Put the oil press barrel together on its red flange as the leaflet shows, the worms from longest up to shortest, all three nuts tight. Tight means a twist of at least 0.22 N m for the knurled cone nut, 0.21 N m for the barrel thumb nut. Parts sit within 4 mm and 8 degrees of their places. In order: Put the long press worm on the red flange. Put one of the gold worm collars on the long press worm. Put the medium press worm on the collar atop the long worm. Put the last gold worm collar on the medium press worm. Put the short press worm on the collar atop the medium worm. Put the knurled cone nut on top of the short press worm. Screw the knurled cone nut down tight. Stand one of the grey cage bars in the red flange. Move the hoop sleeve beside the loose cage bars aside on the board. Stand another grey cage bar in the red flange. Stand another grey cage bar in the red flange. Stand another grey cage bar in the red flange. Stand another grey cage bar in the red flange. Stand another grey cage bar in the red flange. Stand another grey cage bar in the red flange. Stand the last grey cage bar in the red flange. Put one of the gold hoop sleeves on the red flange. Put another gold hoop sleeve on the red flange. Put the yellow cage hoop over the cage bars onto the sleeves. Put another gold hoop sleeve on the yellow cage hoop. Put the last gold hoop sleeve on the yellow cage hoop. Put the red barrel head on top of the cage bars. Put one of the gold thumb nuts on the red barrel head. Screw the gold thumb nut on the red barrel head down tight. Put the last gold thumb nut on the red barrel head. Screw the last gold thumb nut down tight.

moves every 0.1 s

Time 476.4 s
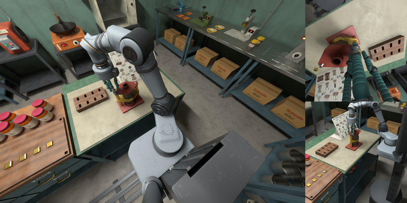C557 R438632357500600499443500418040e490545331

R500500500500467500500
R500500500500456500500
R500500500500450500500e501503502
R500500500500448500500
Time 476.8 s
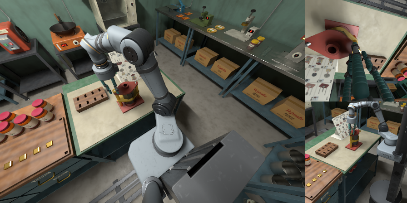C557 R438632357501600499506499400040e490545332

R500500500500448500500
R500500500500448500500
R500500500500448500500
R500500500500448500500
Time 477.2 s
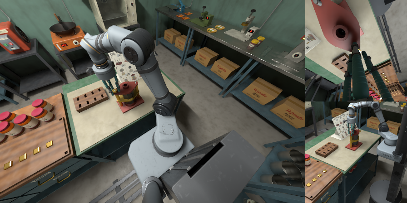C557 R439632357501600499575499434040e490545332

R500500500500448500500
R500500500500448500500
R500500500500448500500
R500500500500448499500
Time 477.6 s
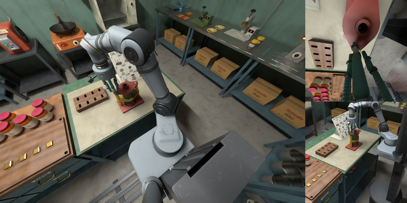C557 R439632357500600500600500496040e491545332

R500500500500453499500
R499500500500461500500
R500500500500474500500
R500500500500488500500
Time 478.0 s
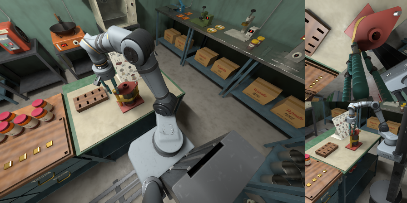C557 R438632357501600500586499552040e490545332

R500500500
hold
R500500500500501500480
hold
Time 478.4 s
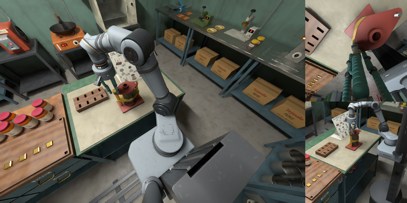C557 R438632357501600500584500554036e490545332

R500500500
hold
hold
hold
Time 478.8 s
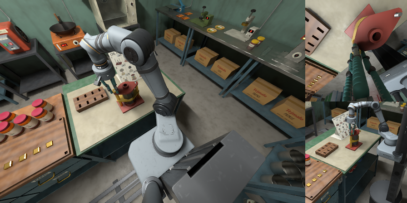C557 R438632357501600500584500554029e490545332

hold
hold
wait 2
R500500500500516500500
R500500500500532500500
